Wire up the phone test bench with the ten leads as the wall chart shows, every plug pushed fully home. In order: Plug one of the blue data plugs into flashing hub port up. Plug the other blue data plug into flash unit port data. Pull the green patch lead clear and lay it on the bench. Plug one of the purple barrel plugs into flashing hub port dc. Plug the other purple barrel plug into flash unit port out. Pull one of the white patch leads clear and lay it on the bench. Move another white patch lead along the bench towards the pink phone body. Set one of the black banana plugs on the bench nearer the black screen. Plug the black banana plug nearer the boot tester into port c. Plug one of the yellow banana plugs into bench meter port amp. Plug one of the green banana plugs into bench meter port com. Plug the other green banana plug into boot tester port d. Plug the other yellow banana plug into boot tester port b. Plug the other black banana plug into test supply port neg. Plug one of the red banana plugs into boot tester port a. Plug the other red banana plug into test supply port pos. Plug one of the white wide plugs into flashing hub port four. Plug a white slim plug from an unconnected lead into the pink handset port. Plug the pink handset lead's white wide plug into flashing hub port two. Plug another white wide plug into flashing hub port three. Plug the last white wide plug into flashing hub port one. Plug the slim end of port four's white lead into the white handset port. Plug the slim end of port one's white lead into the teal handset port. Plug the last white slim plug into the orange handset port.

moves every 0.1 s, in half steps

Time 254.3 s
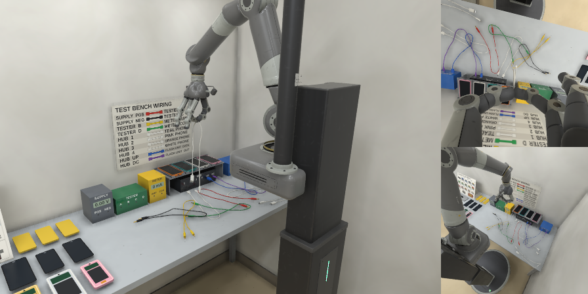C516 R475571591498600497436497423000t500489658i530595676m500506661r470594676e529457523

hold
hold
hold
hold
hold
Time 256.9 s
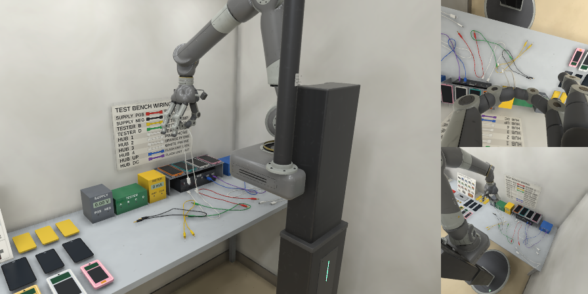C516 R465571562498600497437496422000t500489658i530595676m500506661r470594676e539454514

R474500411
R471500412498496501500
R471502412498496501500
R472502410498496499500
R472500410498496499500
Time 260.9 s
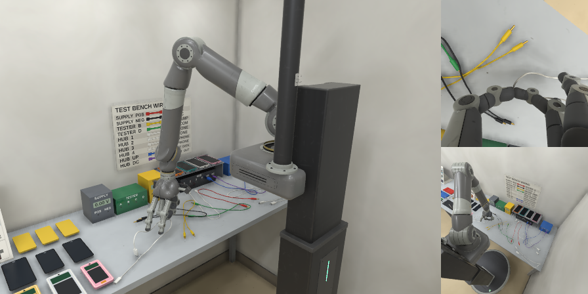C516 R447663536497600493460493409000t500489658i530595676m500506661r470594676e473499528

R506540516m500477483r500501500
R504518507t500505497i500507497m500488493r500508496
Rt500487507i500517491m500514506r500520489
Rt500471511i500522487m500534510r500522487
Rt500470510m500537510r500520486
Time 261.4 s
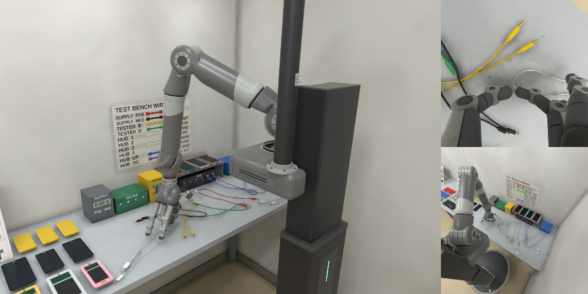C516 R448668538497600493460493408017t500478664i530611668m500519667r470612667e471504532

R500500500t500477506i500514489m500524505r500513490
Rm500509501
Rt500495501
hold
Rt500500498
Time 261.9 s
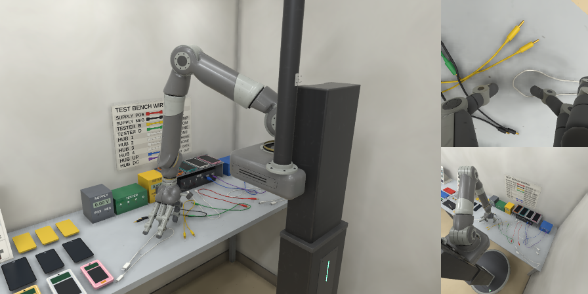C516 R448669538497600493460493408063t500456671i530624657m500542672r470625657e471504532

R500498500t500500499
R500492500
R500482500
R500474500
R502470501
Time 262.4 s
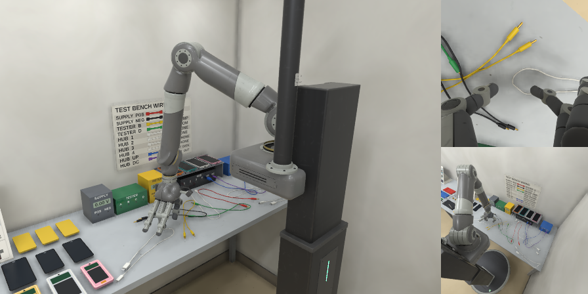C516 R448665538497600493461493408063t500456670i530624657m500542672r470625657e473501530

R502470501
R501476498
R500486500
hold
hold
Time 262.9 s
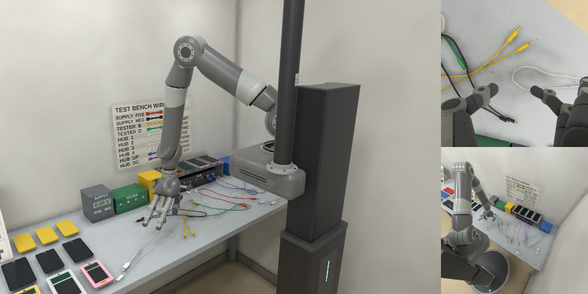C516 R448660538497600493460493408063t500456670i530624657m500542672r470625657e475496527

hold
R484496506t500504495m500492488e500502500
R465492514500496500500t500512488m500488488
R449490520500484500500m500489491
R441492522500468500500t500507493m500491498
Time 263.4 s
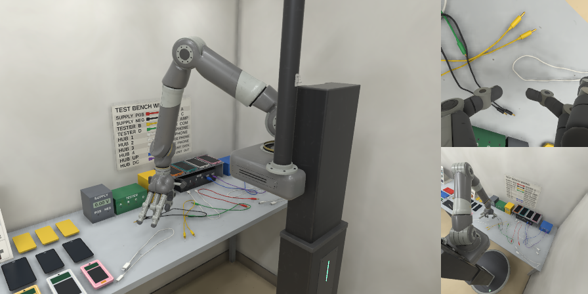C516 R440658541498600493469493405040t500467659i530624657m500530660r470625657e474497526

R435494529502450501500t500503497m500494499e480524482
R430496529502436501500t500502500m500496500e476532479
R427500527502432501500t500503501e475538483
R431508526502434501500t500498503m500498500e472546487
R438516525502440501500t500501500i500498502m500495498r500498501e475548493
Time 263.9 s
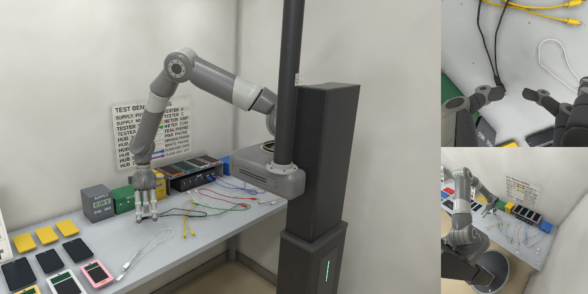C516 R421659549502600494529494405032t500469658i530625657m500524660r470625657e467507522

R447522521501448502500t500504500i500500499m500499500r500499500e477550494
R459524516501464502500t500504498i500499501m500496498r500499501
R471520509501482502500t500503500i500501499m500502501r500502499
R486510507i500504497
Ri500503497
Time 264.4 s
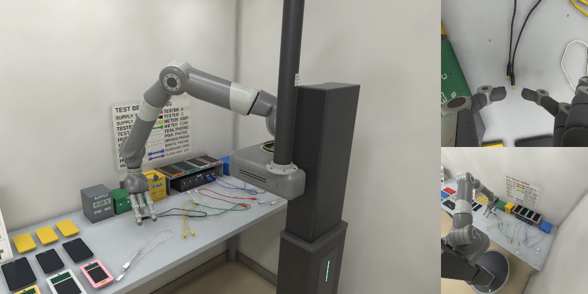C516 R412663552503600495551495414027t500473658i530624658m500523660r470624658e463518522

Ri500501499
R500500500500500500500r500501499
R500500500
hold
R502500501t500505500m500496500
R500512500m500495500
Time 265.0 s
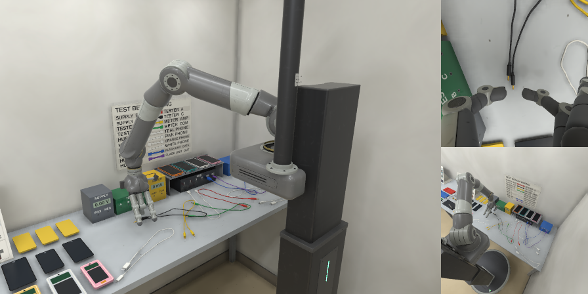C516 R412663552503600495551495414026t500474658i530625657m500523660r470623658e463518522

R498524499500504500500t500505500m500495500
R497538497500506500500t500500499m500498499
R497544497500504500500t500502499i500497503m500496498r500499501
R498540499t500499500i500500499m500499500r500501498
R500528500t500501499i500499501m500497499r500500499
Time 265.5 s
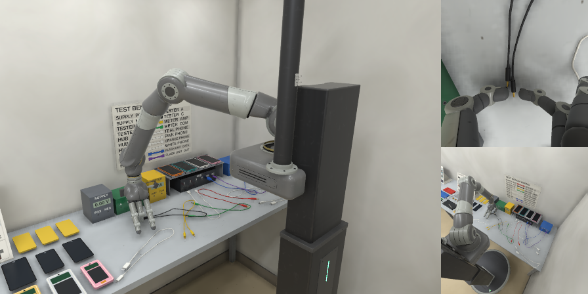C516 R412672552503600495548494412016t500478657i530623658m500518659r470623659e460526522

R500514500t500501500i500502498m500501501r500503498
R501506498t500501501r500505496
Rt500501502
R502504499500502500500i500503497r500502498
Rt500499503
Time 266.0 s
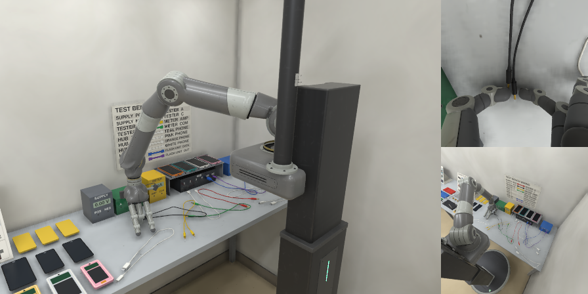C516 R411675552502600496547495412014t500481656i530622660m500518660r470625657e460527522

hold
Rt500498503
Rt500497503
hold
Rt500503502i500502498m500495500
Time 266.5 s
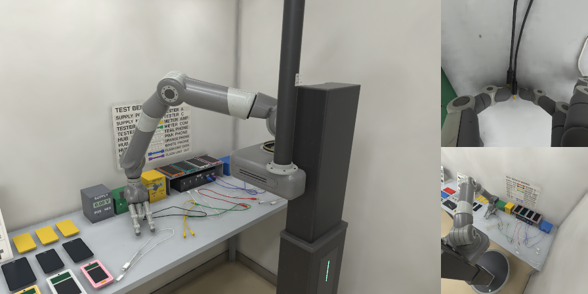C516 R411675552502600496547495412013t500481657i530623659m500518660r470625657e460527522

R504504499t500503501
R505504497t500503501m500495500
Rt500503501m500495500
Rt500498501m500499500
Rt500499500i500502498m500497498r500498502
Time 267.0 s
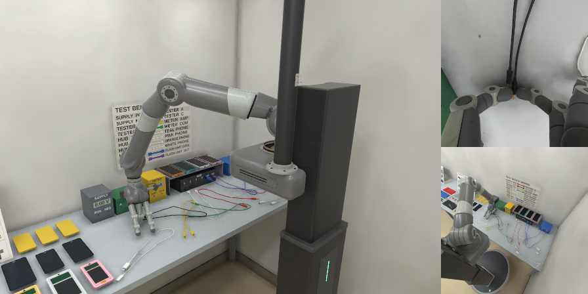C516 R411674552502600496547495412005t500485657i530622660m500513661r470625657e460527522

Rt500500499i500499501m500496497r500493506
R504498501t500502500i500497502m500495498r500493506
R504490501i500497503r500492506
R502484501i500497503r500493505
R500484500t500503499i500493505r500492506
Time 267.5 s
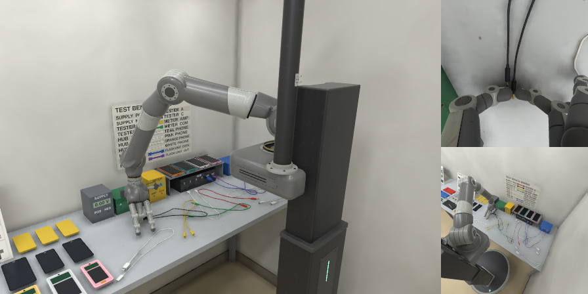C516 R412673552502600495547495412003t500484657i530618663m500511659r470615665e460525522

R500490500i500496503m500498499r500492505
Ri500499500
hold
hold
R497488495
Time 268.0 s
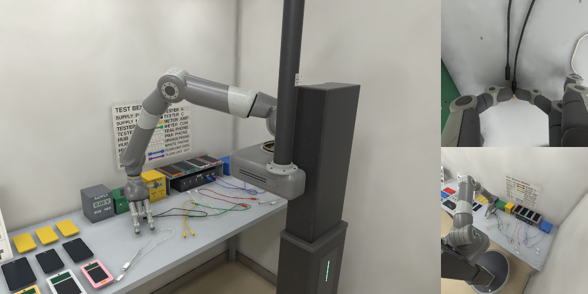C516 R412672552502600495547495412003t500485657i530609670m500511660r470607670e461524521

R493476488
R483474469500510500500
R474480450502520501500e499490463
R464492433502530501500
R460500424502538501500i500505496m500496499r500498501
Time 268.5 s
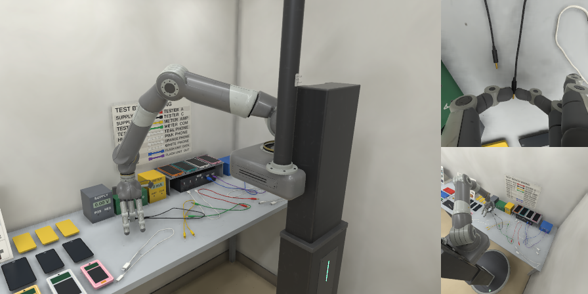C516 R406666541501600496534496406003t500485657i530609670m500511660r470607670e461522513

R466512431502532501500t500503498i500504497m500496498r500495503
R472524447502522501500t500504498i500502499m500495498r500493504
R483530471500512500500i500501499m500494497r500493504
R493530488r500493503
R497518497i500499500r500495503
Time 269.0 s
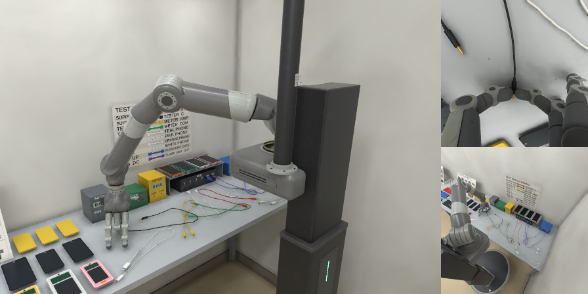C516 R399673529501600497516497401003t500485657i530608670m500511660r470599674e458530503

R499506498t500503498i500496502m500497498r500498501
Ri500495503m500496498r500499500
Ri500494503m500495498r500499500
R500500500500500500500t500504497i500495503m500495497r500498501
Ri500495502r500497502
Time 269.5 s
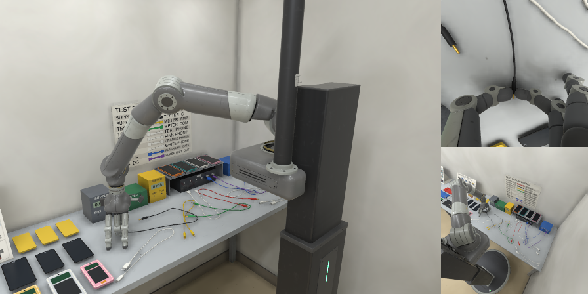C516 R399673528500600495516495401003t500485657i530602673m500511660r470598674e458530505

Ri500495502m500494497
Rt500505498
Ri500495502
hold
R500500500500500500500
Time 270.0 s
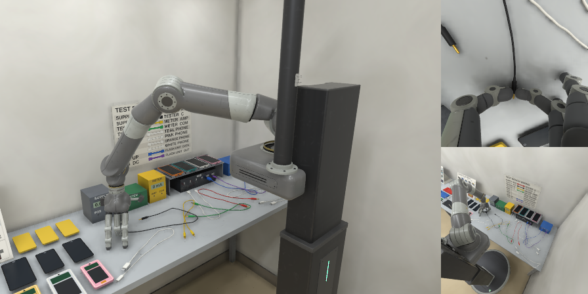C516 R399673528501600495516495401003t500485658i530597675m500511660r470597675e458530505

hold
hold
hold
Rt500504498m500494498r500498501
Rt500502499i500499500m500498499r500499500
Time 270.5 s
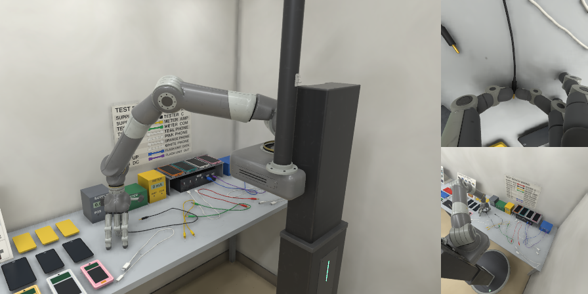C516 R399673528501600495516494401002t500486658i530596675m500511661r470596676e458530505

Rt500499500i500501500m500501500r500501500
Rt500498500i500501500m500502500r500501500
Rt500496500i500499500m500504500r500499500
Rt500495500i500499500m500505500r500499500
Rt500490500i500509495m500511499r500510494
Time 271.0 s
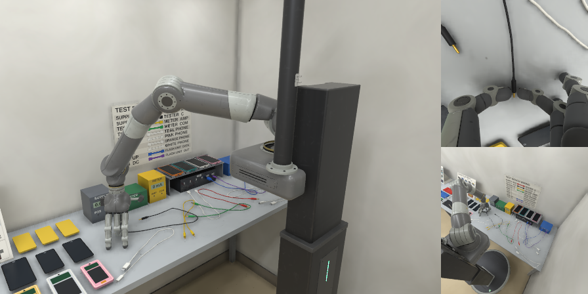C516 R399673528501600495516495401009t500482658i530597675m500515661r470597675e458530505

Rt500491500i500515492r500521487
Ri500523486r500522486
Ri500518488m500503500r500516489
Ri500511491r500508494
Ri500505496r500504496
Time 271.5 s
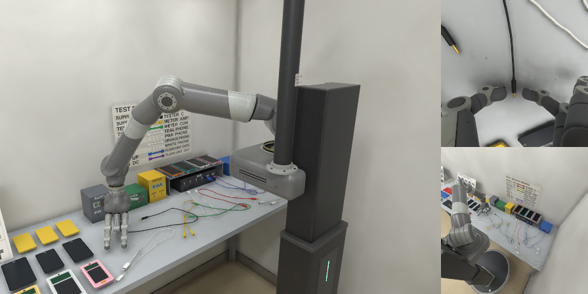C516 R399673528501600495516495401027t500474657i530621660m500524660r470622659e458530505

Ri500503497r500503498
Ri500505496
hold
R501500502502500501500i500503497
Ri500501499
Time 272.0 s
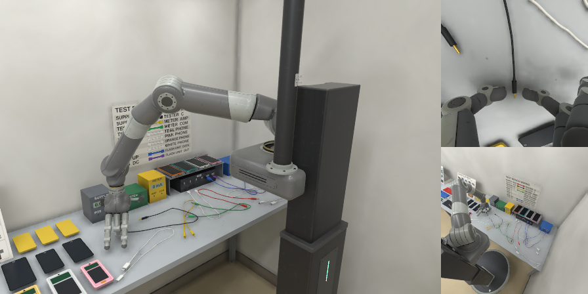C516 R399673529500600496516496401028t500473658i530625657m500524660r470625657e458530504

R500488500502500501500
R499472502
R500464500
R502464501
R500472500
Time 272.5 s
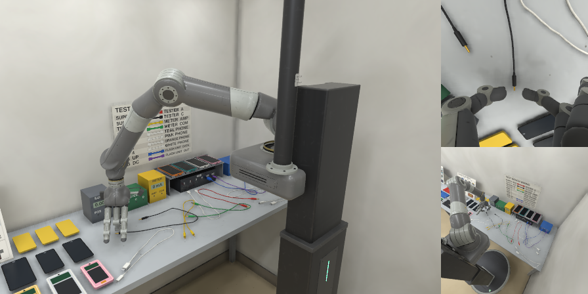C516 R399665529500600496516497401028t500473658i530625657m500524660r470625657e460524503

R500480500
R500490500
R500496500
hold
hold
R508494510
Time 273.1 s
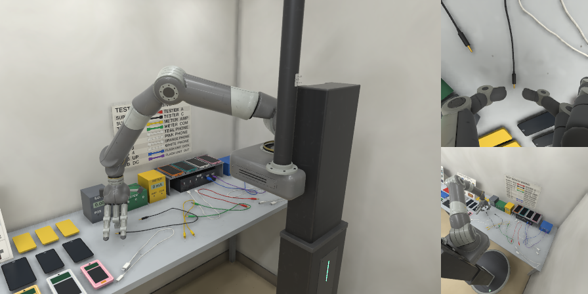C516 R399663529500600496516496401028t500473658i530625657m500524660r470625657e460522502

R517486523
R527478540500492500500
R534476552500482500500
R542480562500468500500
R546486568499458498500e514470557
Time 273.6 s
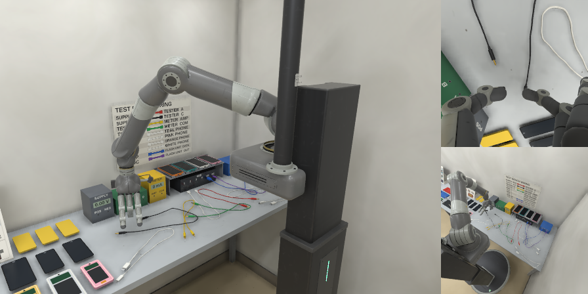C516 R409658542501600497535496406028t500473658i530625657m500524660r470625657e463515509

R548496570499454498500e512480565
R545506572498454499500
R540516560499460498500
R533522548501466498500e499512527
R524524535500478500500e496516514
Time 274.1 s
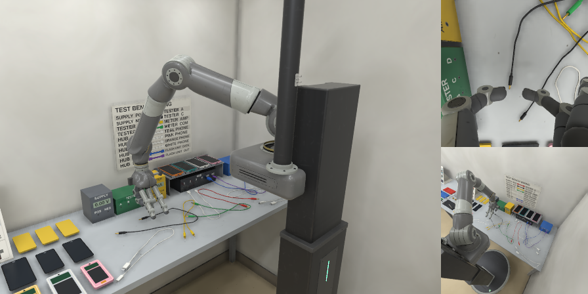C516 R420661559504600496567495426028t500473658i530625657m500524660r470625657e465513524

R516520525500490500500
R507510512
R501502502
hold
hold
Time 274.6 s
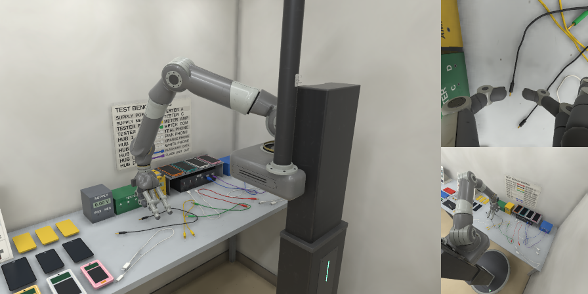C516 R421663561504600496569495428028t500473658i530625657m500524660r470625657e464515526

R502512501500502500500t500504500m500496500
R502524501t500502499i500499501m500498499r500499501
R500538500500504500500t500503499i500495504m500495498r500496504
R499546502t500499500i500499500m500499500r500500499
R502542501500502500500t500501500i500499500m500498500r500500499
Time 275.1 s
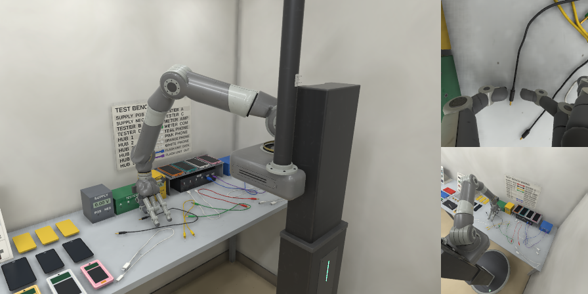C516 R421673561504600496567495426022t500475657i530622659m500521659r470621660e462522527

R502528501t500502501i500503497m500499502r500503497
R502514501t500501500i500502499m500499500r500504496
Rt500503499i500499502m500495498r500502498
Rt500505498i500493506m500492496r500497502
Rr500494504
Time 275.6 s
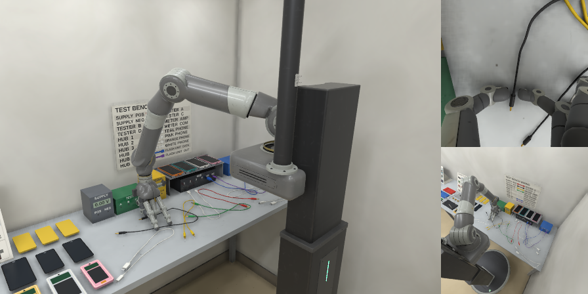C516 R421675561504600496567495426012t500479656i530620661m500514657r470615665e462525527

Rt500500501i500503497m500504502r500510491
R500500500t500501502m500500503r500511490
Rt500503502m500499503
R498500499t500504501
Rt500505500m500495500
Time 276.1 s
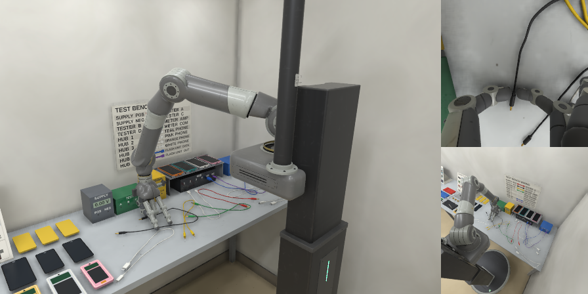C516 R421675561504600496567495426007t500483657i530624657m500513660r470619662e462525527

Rt500504500m500495500
Rt500504501m500495500
Rt500499500m500499499
Rt500502499i500498502m500496498r500504496
Rt500504498i500493506m500493496r500501500
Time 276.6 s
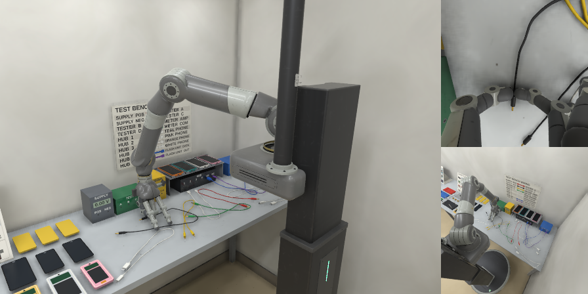C516 R421675561504600496567495426001t500485657i530624658m500510660r470619662e462525527

Rt500505498m500492496r500496503
Rt500503498i500492506m500495497r500494505
Rt500502499i500492506m500497499r500493505
R500502500i500492506
Ri500492505r500498501
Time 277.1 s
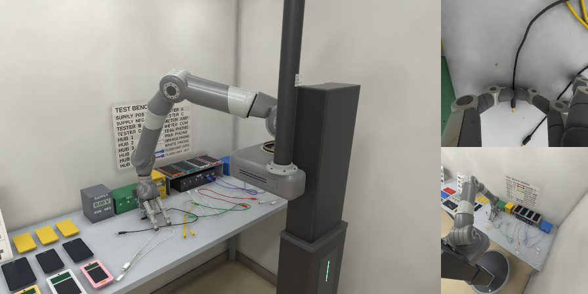C516 R421675561504600496567494426000t500487657i530615665m500508659r470612667e462525527

Rr500498501
hold
R499500502i500494504r500497502
R499494502
R499488502m500496498r500497502
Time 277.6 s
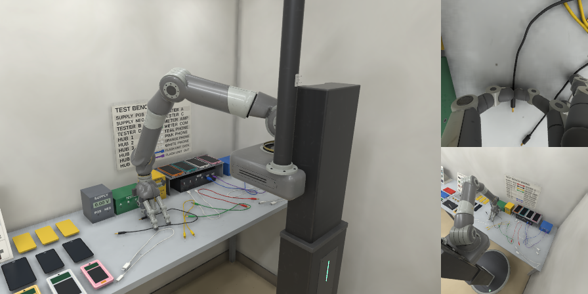C516 R421674561504600496567494426000t500487657i530611668m500508659r470609669e462525527

R498480499t500503499i500494504m500495498r500497502
R498472499i500493504m500495497r500496502
R500468500t500504498i500492504m500494496r500495503
R502468501i500492504m500493496r500494503
R500472500i500494503r500493504
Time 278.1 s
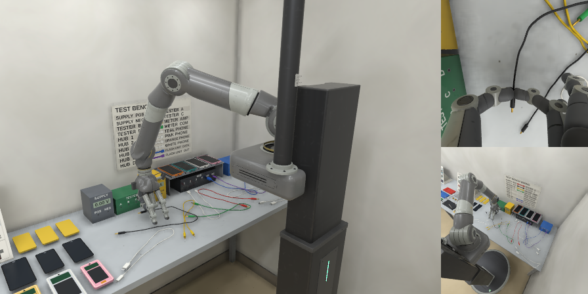C516 R421666561504600496567495426000t500487657i530600674m500507659r470602673e463519526

R500480500t500504498i500495503r500494503
R500490500r500495502
Ri500497501r500496501
Rr500497501
hold
R501498498t500505497i500501500m500492495
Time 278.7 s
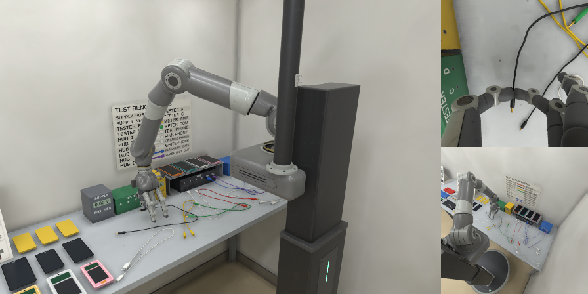C516 R421665561504600496567495426000t500487657i530594676m500507659r470595676e464517525

R502486492500502500500t500507496m500488493r500501500
R505470483500506500500t500508496e510470492
R508450469499512502500i500499500r500499500
R511434457499516502500
R514418448500522500500m500487493
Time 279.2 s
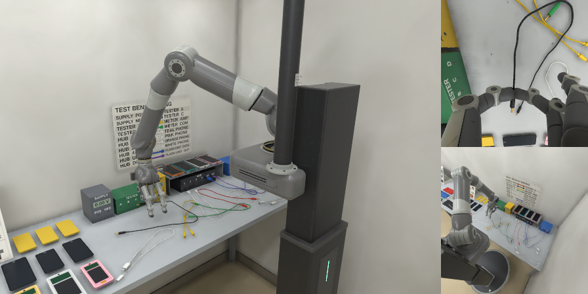C516 R423652553502600496559495419000t500488657i530594676m500507660r470594676e468506520

R515408442500526500500m500487492
R516406440500528500500
R517406440500528500500
R516406440500528500500
R516406440501526498500
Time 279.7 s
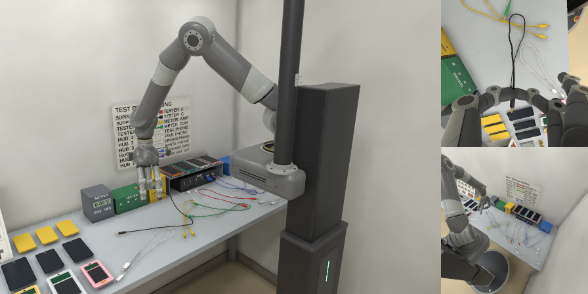C516 R427625536499600496535497406000t500487658i530594676m500507660r470594676e482485504

R516408440501526498500e565440457
R514410438500528500500
R513416433500526500500
R512428431501524498500
R508448438501520498500
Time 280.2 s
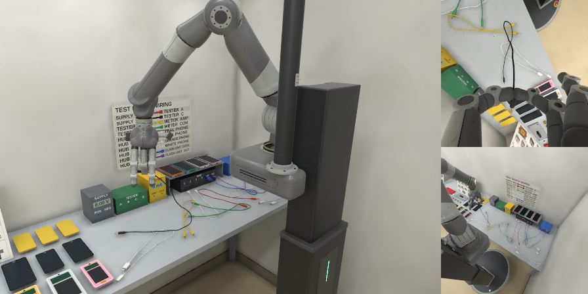C516 R431604520498600497513497401000t500487658i530594676m500507660r470594676e501470492

R507476450500516500500
R502514468500516500500
R500548485501516498500
R498578501500518500500
R496596514499524502500
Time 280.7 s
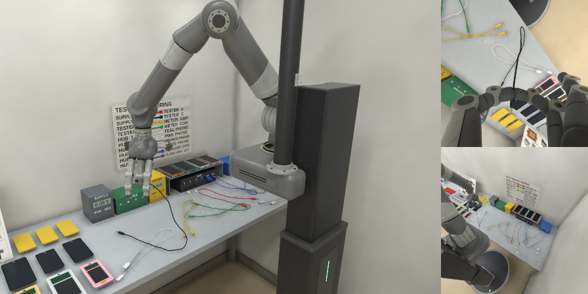C516 R431614513497600498493498400000t500487658i530594676m500507660r470594676e499473487

R497606518499526502500
R494608521501526502500
R494610523501526502500
R495608526499526502500e434566522
R491596541501528502500e439564536
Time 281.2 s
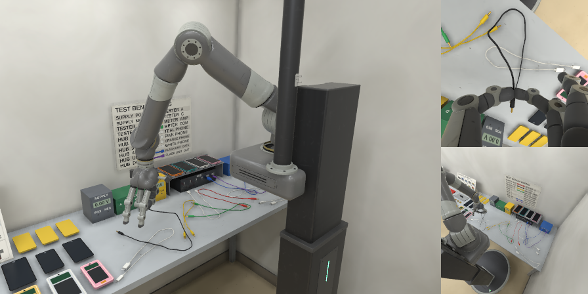C516 R430644519497600500467499405000t500487658i530594676m500507660r470594676e479491488

R486578561501526502500e448560542
R481550582499526502500e458548549
R478528602501526502500e468538554
R478518610501526502500e473536555
R478520608502528501500e473542555
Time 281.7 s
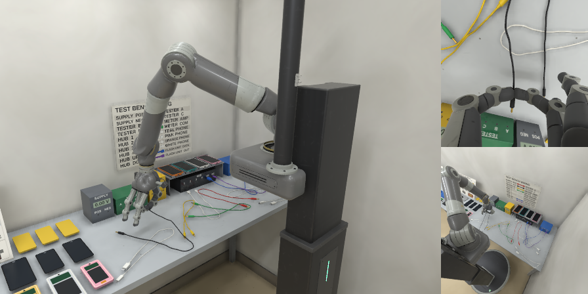C516 R425655545496600502444499417000t500487658i530594676m500507660r470594676e468505501

R474534601502528501500e471554555
R472548594501524502500
R466548582501516502500
R462540569501510502500
R467528549502506501500
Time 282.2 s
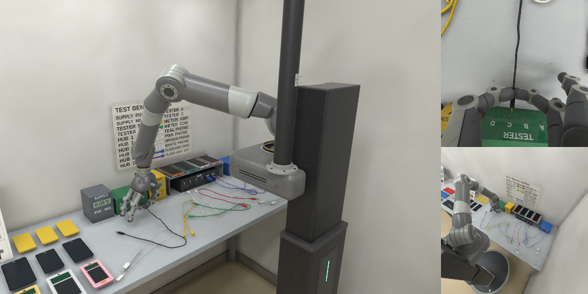C516 R416666566496600503431500428000t500487658i530594676m500507660r470594676e461522515

R475516531
R486506513499500502500
hold
hold
hold
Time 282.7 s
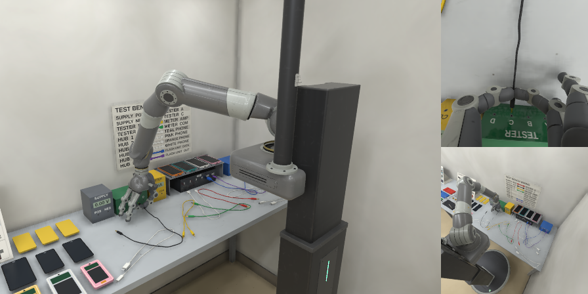C516 R413668571496600503430500428000t500487658i530594676m500507660r470594676e460527518

R497498503
R494496507502498501500t500509495m500486491
R492498508
R492502506500500500500
R494506507
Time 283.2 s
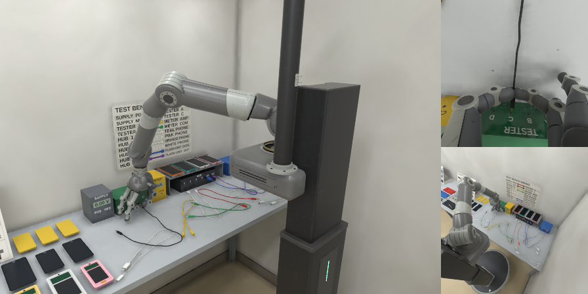C516 R411668572496600504431500428000t500488658i530594676m500507660r470594676e459528518

R496506507
R497502505
R497502505
R495502505
hold
